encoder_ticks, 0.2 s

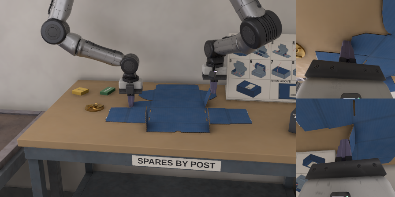R joints -17 41 -39 112 20 -72 23, 191 -257 75, -1 1 -100, -39 92 1, 0. L joints -18 20 -63 97 -7 -71 90, 58 59 12, 0 0 -100, 39 -92 0, 0. Torso joints 610. Base. Camera -1282 -699 622, 83 42 -36, 45 -89 -1
1853,2516,1607,3317,2272,1234,2306,0,1848,2274,1331,3146,1964,1236,3069,0,610,0,0,2048

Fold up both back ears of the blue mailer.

1851,2489,1593,3304,2296,1258,2295,0,1848,2274,1331,3145,1965,1237,3069,0,610,0,0,2048
